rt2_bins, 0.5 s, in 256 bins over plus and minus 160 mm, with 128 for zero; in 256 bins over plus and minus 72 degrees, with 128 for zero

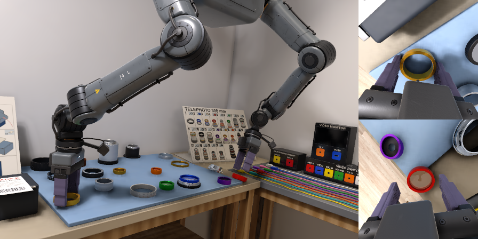R 21 -300 60, 1 39 -92, 82 -52 -22, 77. L 113 362 33, 0 0 -100, 71 -70 0, 65. Base. Camera -604 655 334, 73 -68 -10, -68 -73 9

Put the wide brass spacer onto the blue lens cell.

0 128 128 128 128 128 128 46 120 57 151 128 128 128 113 128 128 128
